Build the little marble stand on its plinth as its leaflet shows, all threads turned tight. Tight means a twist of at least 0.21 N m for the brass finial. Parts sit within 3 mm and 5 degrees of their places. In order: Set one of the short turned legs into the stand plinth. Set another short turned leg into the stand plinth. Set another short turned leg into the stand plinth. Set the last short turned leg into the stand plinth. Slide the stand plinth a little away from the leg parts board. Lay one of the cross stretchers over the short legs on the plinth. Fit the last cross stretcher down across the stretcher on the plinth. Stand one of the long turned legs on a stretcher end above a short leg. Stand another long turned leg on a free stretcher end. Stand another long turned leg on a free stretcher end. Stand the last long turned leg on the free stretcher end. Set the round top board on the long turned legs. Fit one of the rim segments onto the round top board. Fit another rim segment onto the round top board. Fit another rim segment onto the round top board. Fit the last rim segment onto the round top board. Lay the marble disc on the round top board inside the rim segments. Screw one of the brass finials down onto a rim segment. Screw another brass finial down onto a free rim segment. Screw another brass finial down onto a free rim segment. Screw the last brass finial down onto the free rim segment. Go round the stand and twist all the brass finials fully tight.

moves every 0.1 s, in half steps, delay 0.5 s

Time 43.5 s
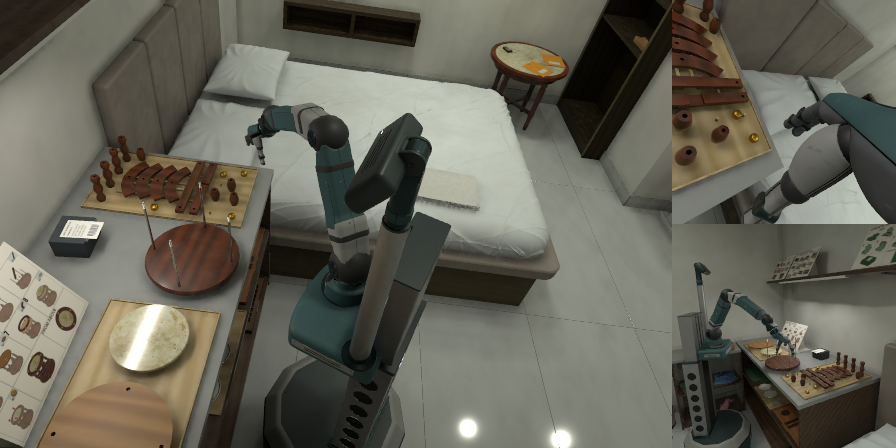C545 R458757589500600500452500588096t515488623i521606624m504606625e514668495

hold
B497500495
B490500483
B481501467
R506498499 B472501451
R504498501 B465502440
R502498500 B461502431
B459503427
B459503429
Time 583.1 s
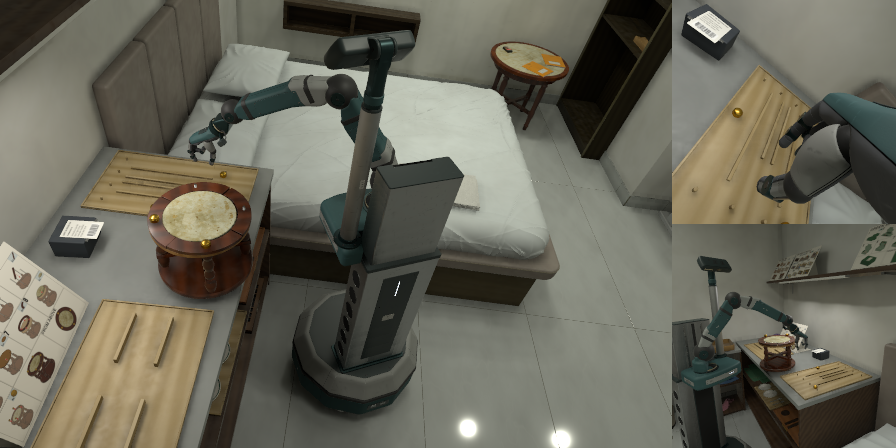C545 R415764580500600499403500523026t515519625i515575625m506544574e522674559

R514574591502514500500
R514568585502514500500
R514560573500512502500
R510544557502510502500
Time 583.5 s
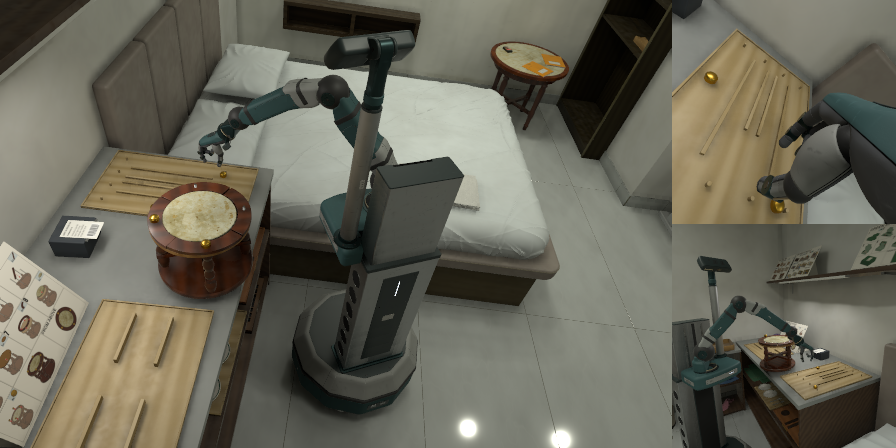C545 R418780598500600499406501534026t515519625i515575625m506544574e516680567

R507530539
R505516524500502500500
R503506510500502500500
hold
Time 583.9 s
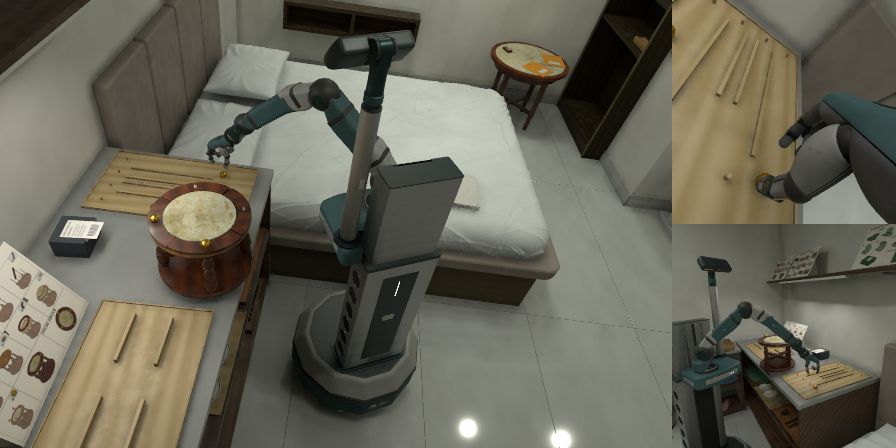C545 R420794615500600499410500544026t515519625i515575625m506544574e511688576

hold
hold
R500506500
R500516500
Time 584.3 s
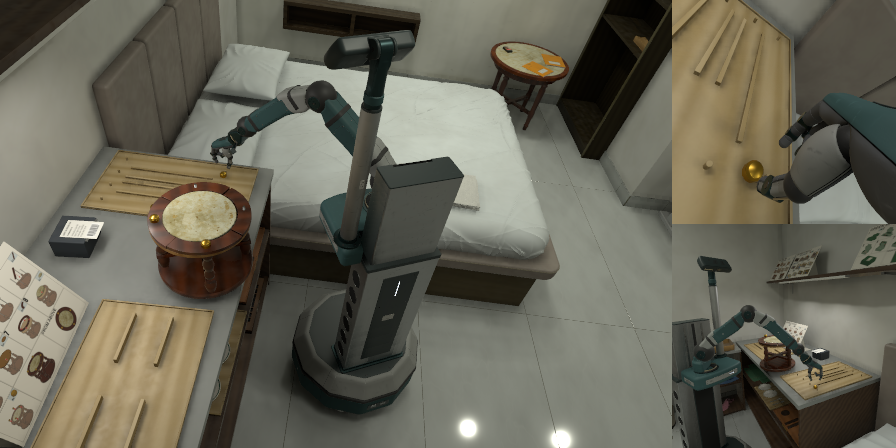C545 R421798621500600500411500546026t515519625i515575625m506544574e510691579

R498530498
R498540498
R498542500
R500538500
R500528500
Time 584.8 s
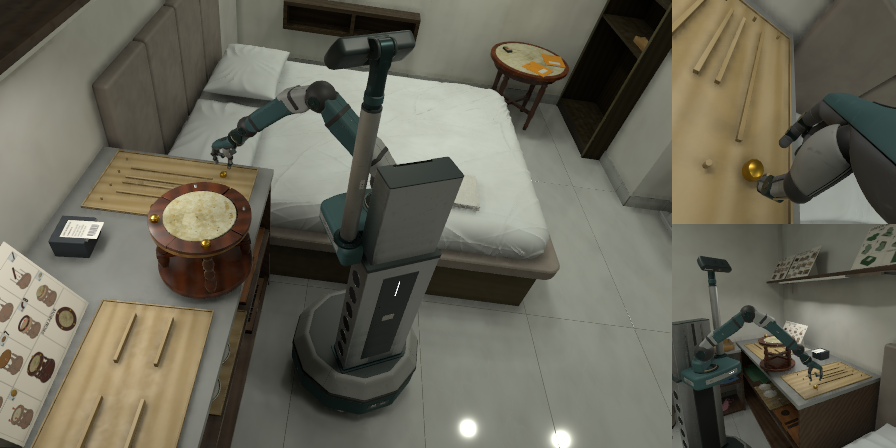C545 R421800621500600500411500546026t515519625i515575625m506544574e509692579

R500520500
R500510500
R500504500
hold
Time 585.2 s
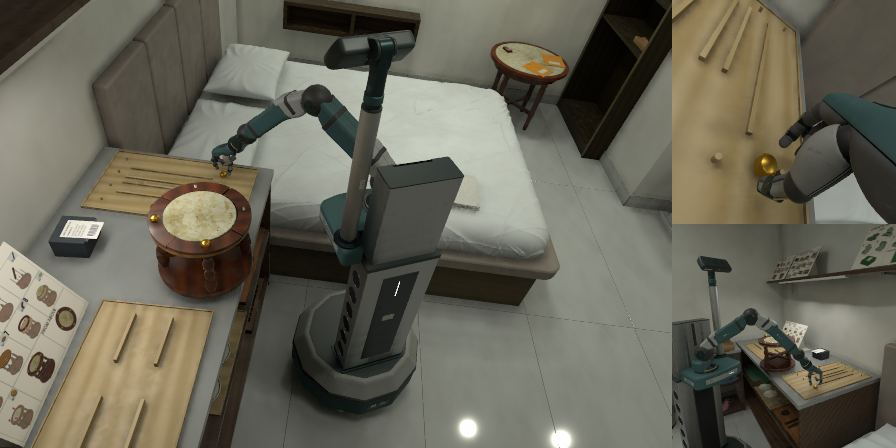C545 R420809621500600500411500546026t515519625i515575625m506544574e506697581

Rt500507500i500495500
hold
Ri500495500
Rt500506500i500495500
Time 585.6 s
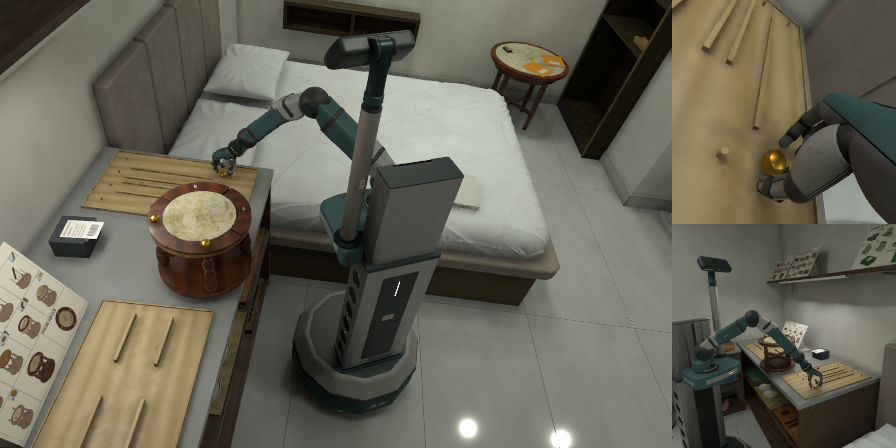C545 R420811621500600500411500546026t515519625i515575625m506544574e505698581

Rt500505500i500495500
Rt500505500i500495500
Rt500500499i500495500
Rt500505499i500496499
Rt501510497i502491497m500500497
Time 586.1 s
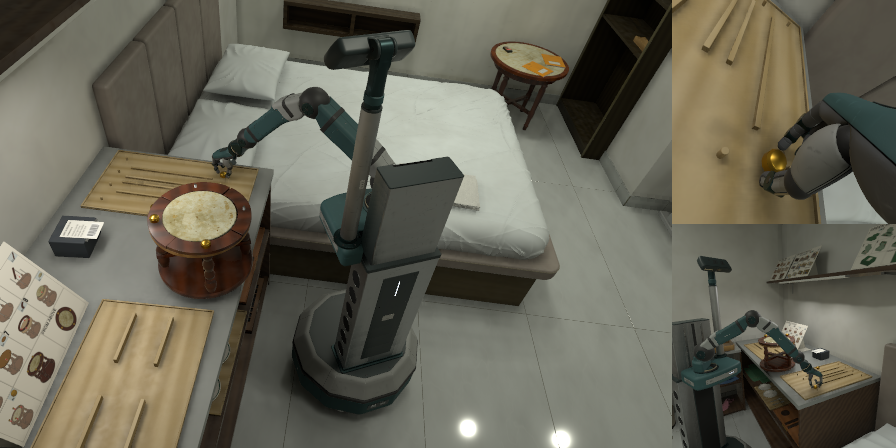C545 R420811621500600500411500546017t515525625i515571625m507544574e505698581

Rt501515496i502488496
Rm500500497
Rm500500497
Rm500500497
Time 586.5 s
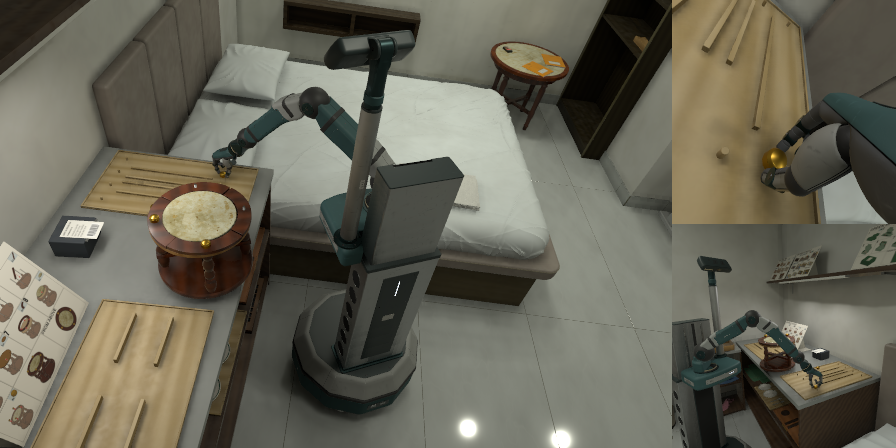C545 R420811621500600500411500546013t515527625i515567626m507544574e505698581

Rm500500497
hold
R500498500m500500497
R500488500
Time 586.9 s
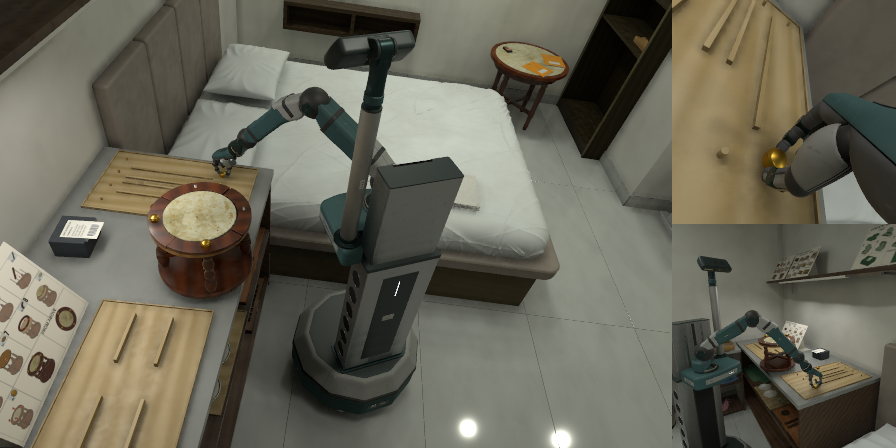C545 R420811621500600500411500546011t515529624i515566625m507544571e505698581

R502476498
R503454494500498500500m500500497
R506436485
R515426460500494500500
R522424437500492500500m500501499
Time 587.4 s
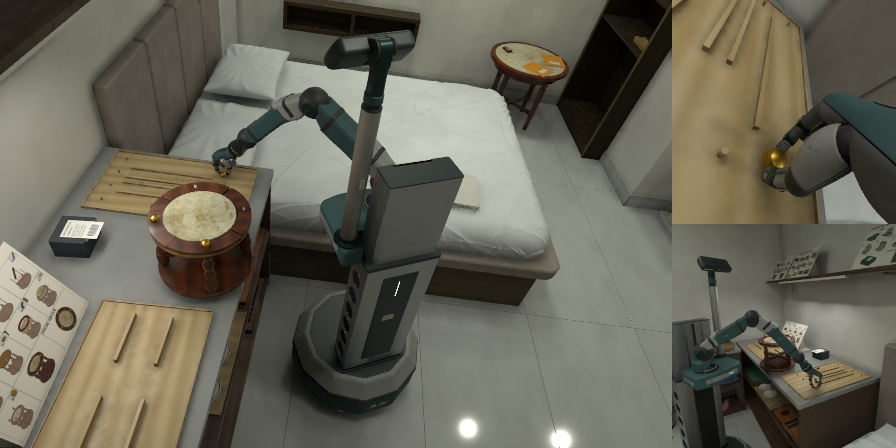C545 R420811621500600500411500546011t515529624i515566625m507544567e505698581

R527428420500488500500
R530434411500488498500
R532436409500486498500
R532434407500486498500
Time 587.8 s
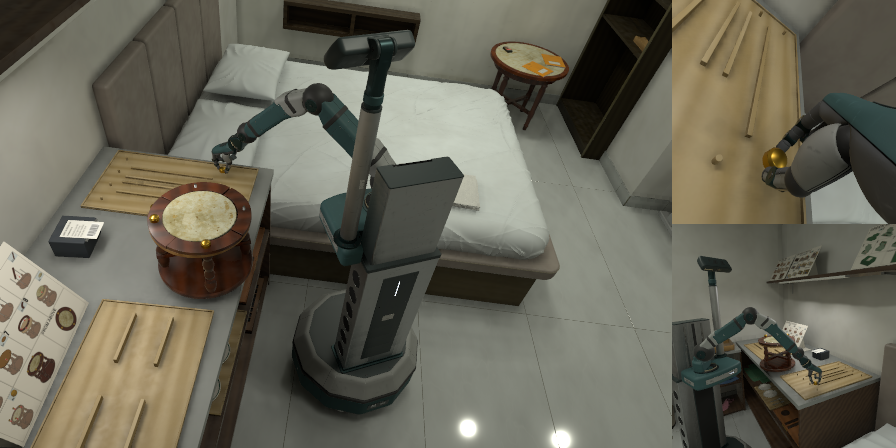C545 R421801618500600500411500545011t515529624i515566625m507544564e510690577

R531434405498486498500
R530434405498486498500
R530436405500484500500
R530436407500484500500
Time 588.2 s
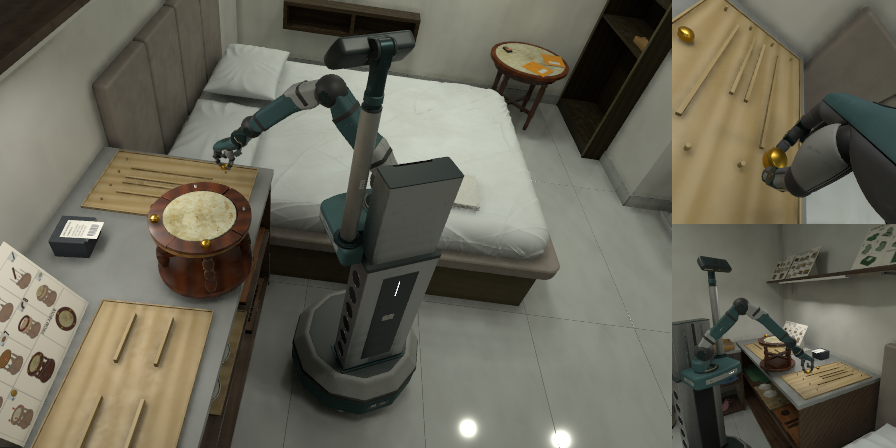C545 R428784600500600501407499536011t515529624i515566625m507545563e520677567

R531434405500484498500
R530434405498482498500
R529434403500482498500
R531436403500480498500
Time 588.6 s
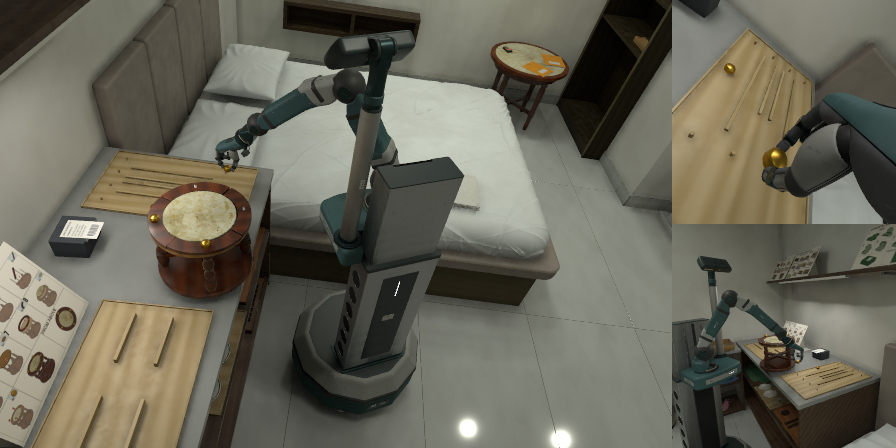C545 R434773583500600500404500528011t515529624i515566625m507545563e533667558

R531440401500480500500
R533444399498480500500
R532448397498478498500
R534454392500476498500
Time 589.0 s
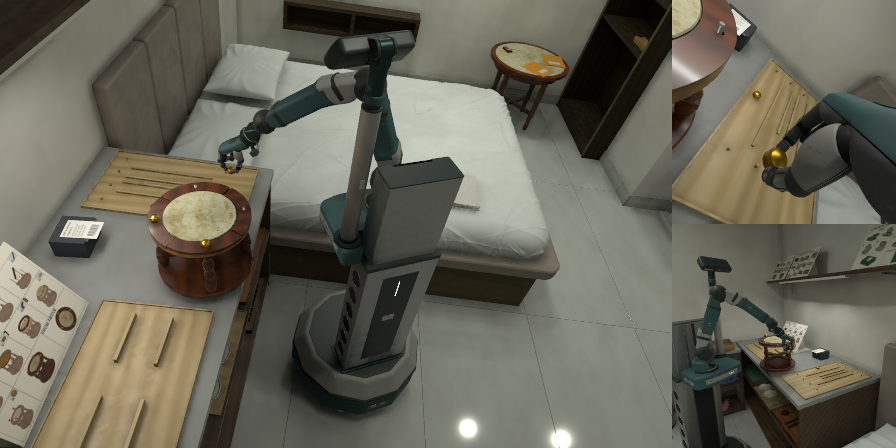C545 R440759565500600501401499515011t515529624i515566625m507545563e547662551

R536464390500474498500
R536472390498474498500
R531486403498478500500
R523500420498482500500
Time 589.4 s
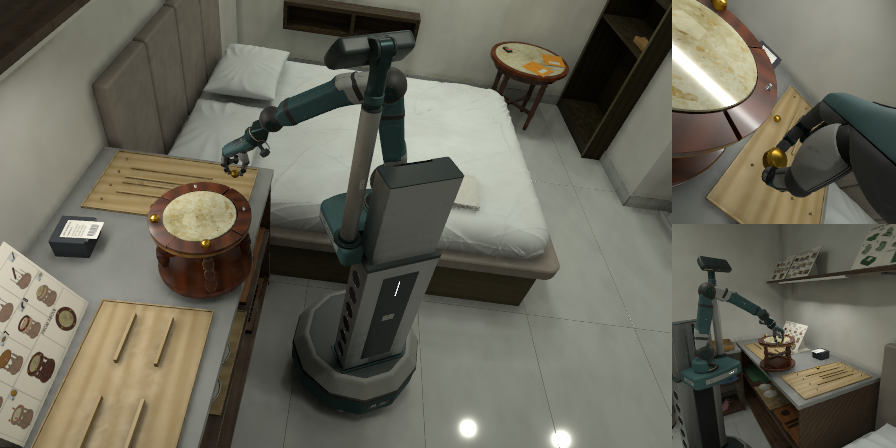C545 R448746543500600500400500499011t515529624i515566625m507545563e559659548

R515514449
R507520477500496498500
R503514492
hold
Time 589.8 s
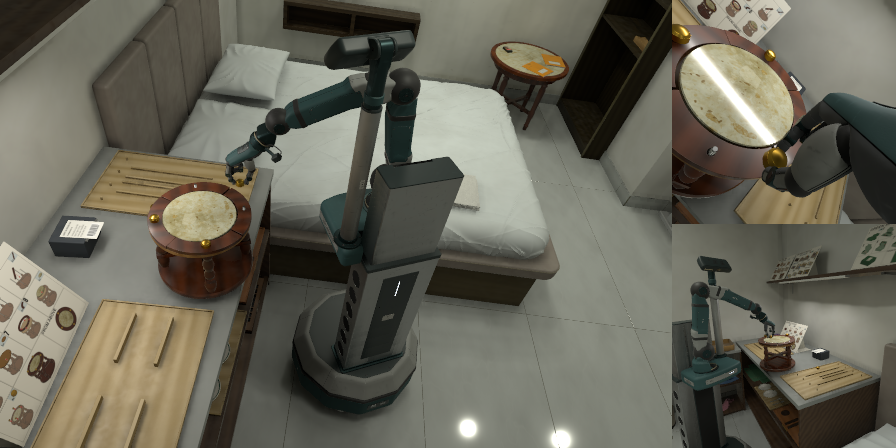C545 R455740523500600501402500481011t515529624i515566625m507545563e565659547

hold
hold
hold
hold
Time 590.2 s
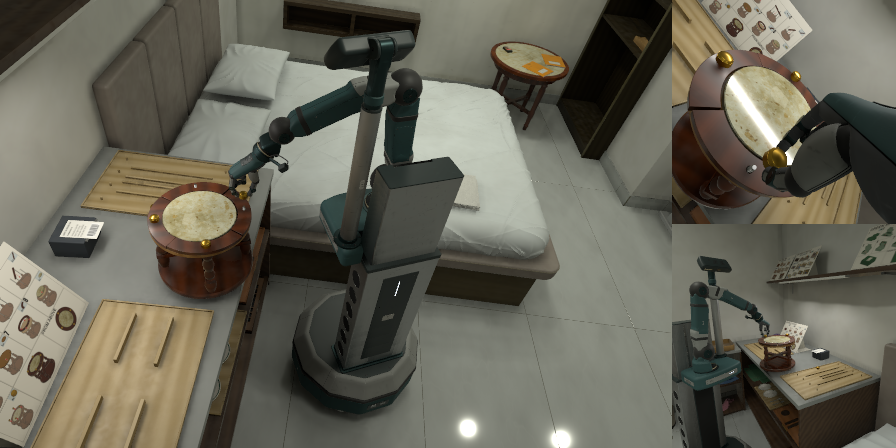C545 R457743517500600500403500476011t515529624i515566625m507545563e564659547

R500502500
R500508498
R500510498
R502512498500500500500
R502512500
R502512500
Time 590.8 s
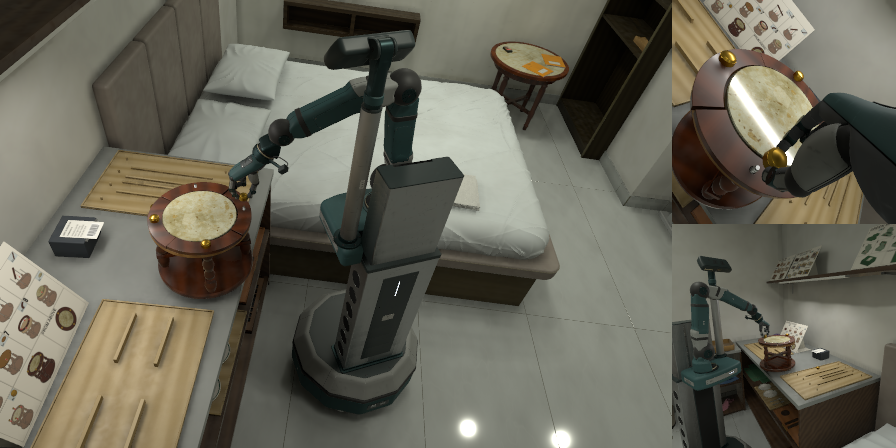C545 R457743517500600500403500476011t515529624i515566625m507545563e564659547

R500510500
R500510500
R500510500
R500512500
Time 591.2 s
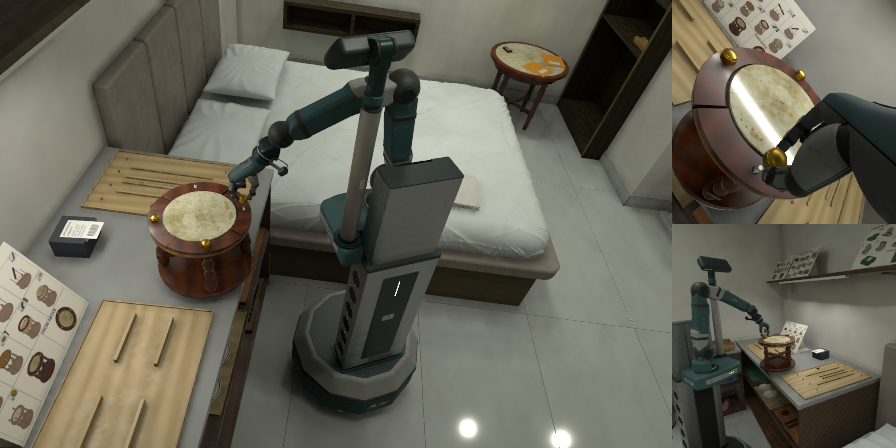C545 R457746516500600500403500476011t515529624i515566625m507545563e563659547

R500510500
R500510500
R502510500
R502510500
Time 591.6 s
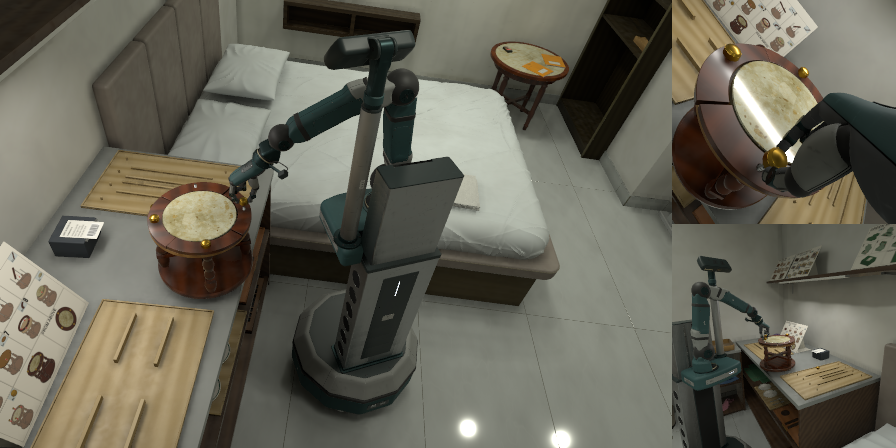C545 R457748516500600500403500476011t515529624i515566625m507545563e562659546

R500508500
R500508500
hold
hold
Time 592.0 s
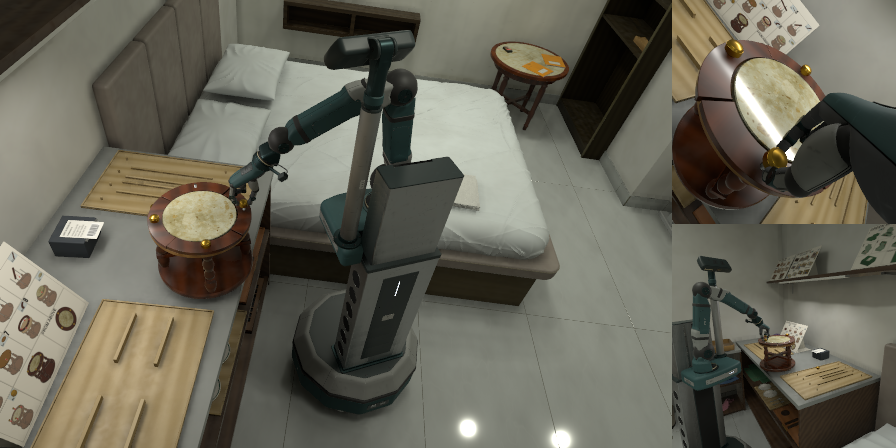C545 R457750516500600500403500476011t515529624i515566625m507545563e561659546

Rt502511497i502489497
R504504501t501505499i501495499
R506502501t500499500i500501500
R510502503t500497500i500502500
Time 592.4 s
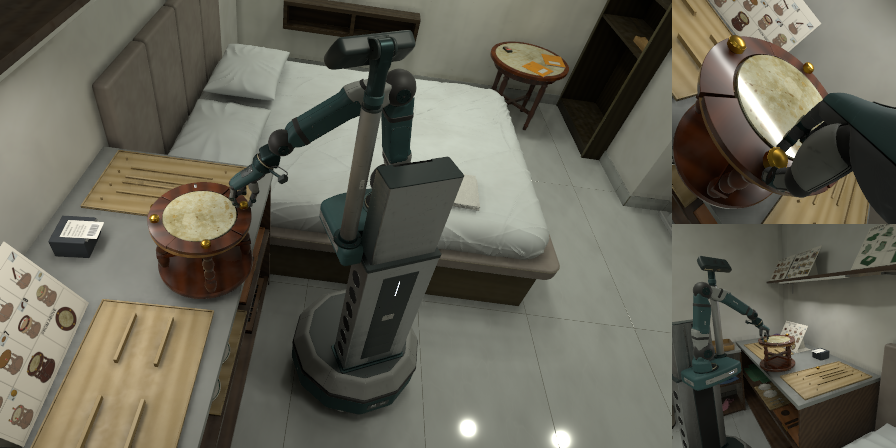C545 R457752516500600500403500476011t515529624i515566625m507545563e560659546

R512502502t500495500i500503500
R513502504502500498500t500486500i500511500m500499504
R513502504i500511500m500498507
R510500503i500510499m500498508
R510498503i500504500m500500506
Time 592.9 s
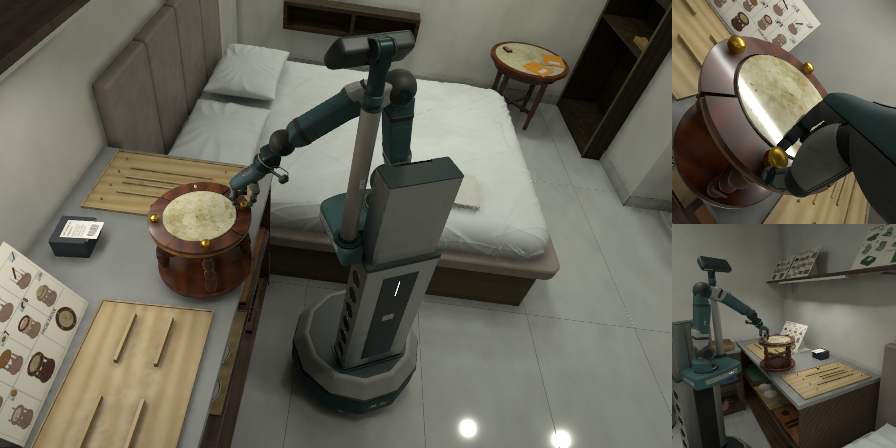C545 R458752517500600500403500476014t515529624i515570625m507545563e561659546

R508498503t500498500i500498500m499501504
R508500503500500498500i500496500m499501503
R506500503i500495500
R505500509500502498500i500493500
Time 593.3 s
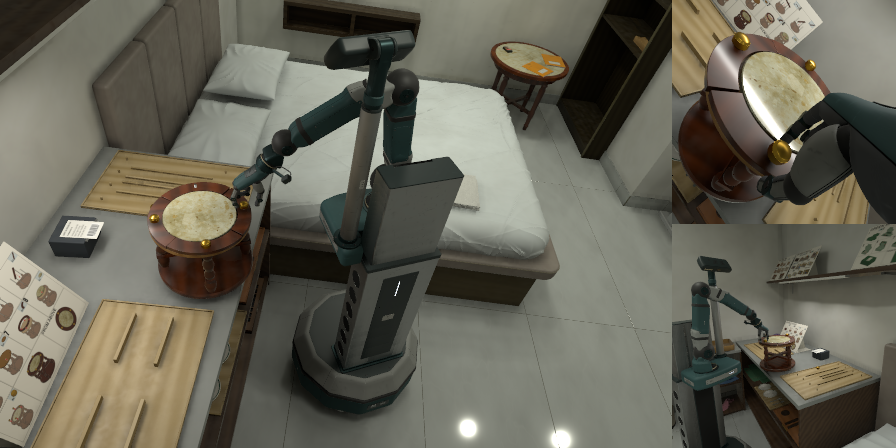C545 R460752517501600500403501476031t515516624i515582625m507543569e563659547

R504500518500504500500i500492500
R509500521500504500500i501490500
R513500520500504500500i501489500
R518500514i501488500
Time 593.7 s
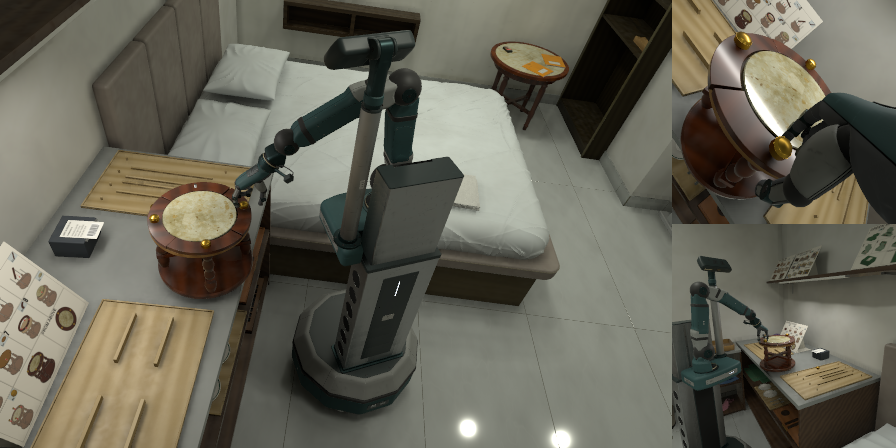C545 R461752518502600500403502476035t515514624i515585625m506544574e564659547

R521500507i501488500
R524500501
R523500493500496500500i502492499
R518500485
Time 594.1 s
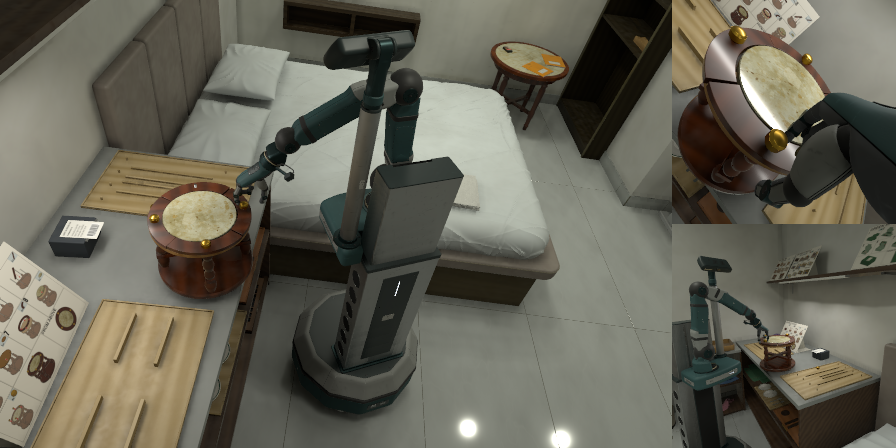C545 R462752521501600500402501479035t515514624i514584625m506544574e566659547

R511500480500494500500i502499500
R505500479500494500500i501502500
R501500478500494498500i500504501
R495500478500494498500i500506501
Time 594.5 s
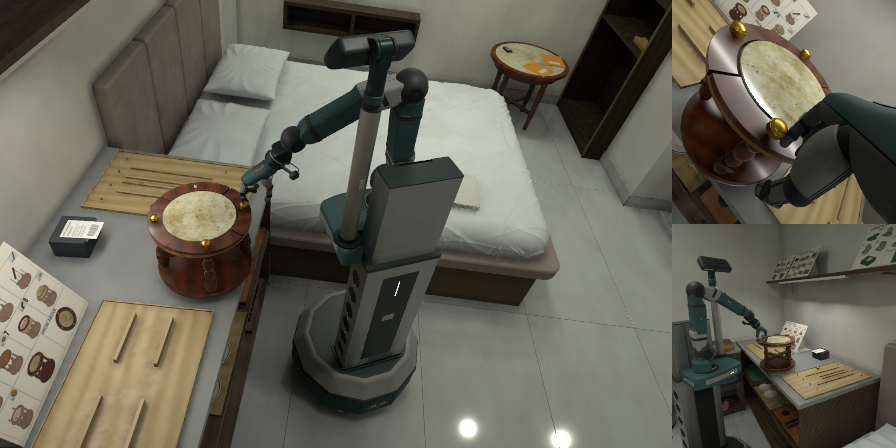C545 R467752522501600500402501478029t515514624i515572625m506544574e570659548

R489500479i499508501
R484502486500498500500i499509501
R481502493i499511500
R478502499i498513500
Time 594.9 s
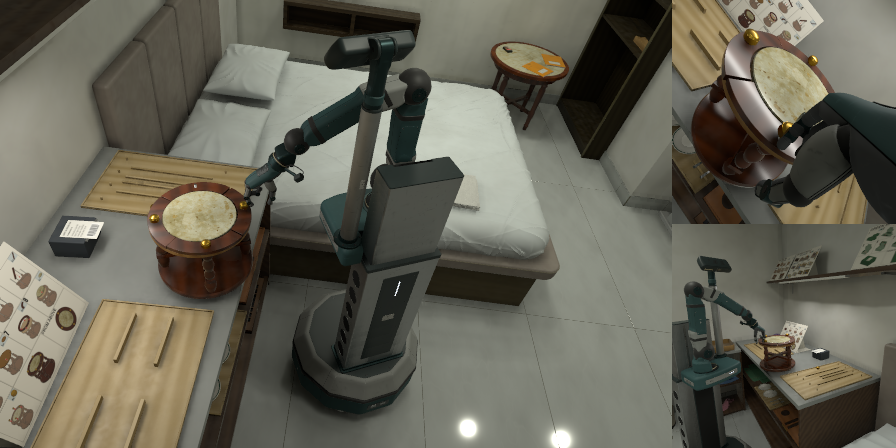C545 R468752518502600500403502475028t515514624i517571625m506544574e571659548

R475502507500504500500i497514500
R478502517i497513500
R483500524500506500500i497509500
R492500527500508500500i497503500
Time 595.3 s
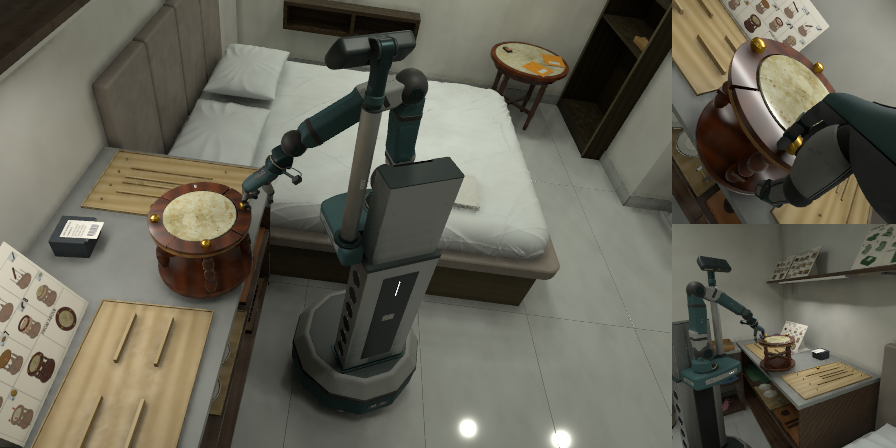C545 R466751515502600501404502473028t515514624i517571625m506544574e568659548

R499500524i498499500
R505500524500506500500i499496500
R511500521i500494500
R516500514i501493500
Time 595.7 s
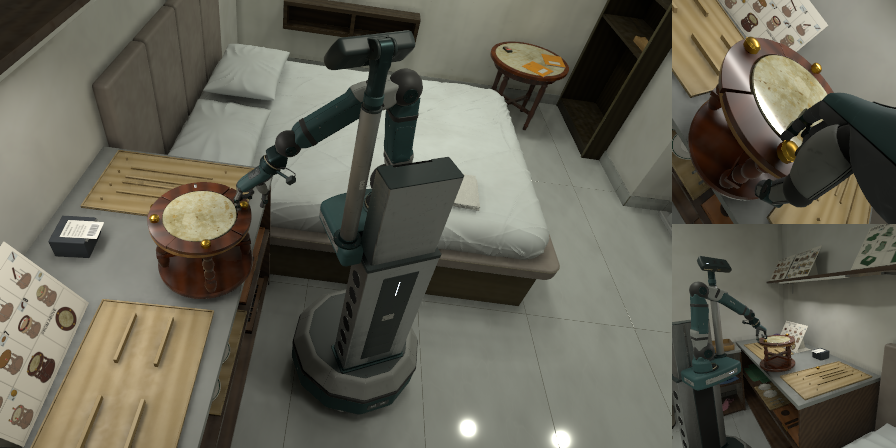C545 R462752517502600501403502475036t515514624i515587625m506544574e565659547

R519500507i501493500
R520500501i502492500
R520498495500498500500i502491500
R518500485500496500500i503491501
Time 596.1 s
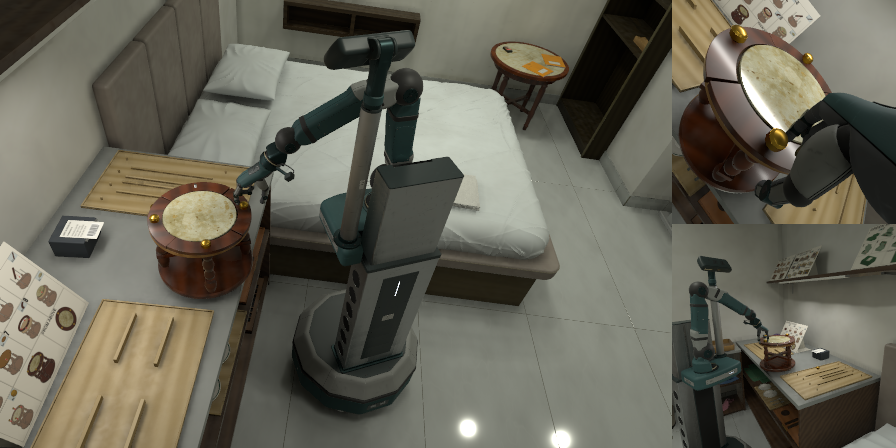C545 R463752521502600500402502479036t515514624i513586625m506544574e566659547

R515500480500494500500
R509500475500492500500i503497501
R500500474500492500500i502501500
R493502477i501504500
